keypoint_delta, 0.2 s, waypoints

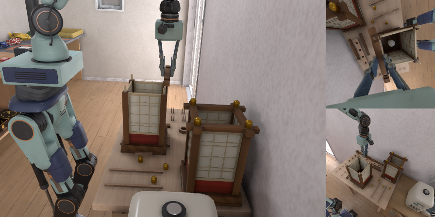R 29 273 956, 1 100 5, -100 1 4, 21. Base. Camera 601, 2 41 91, 100 -4 0

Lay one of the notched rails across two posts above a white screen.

R494510502485501503509499502 B500500500
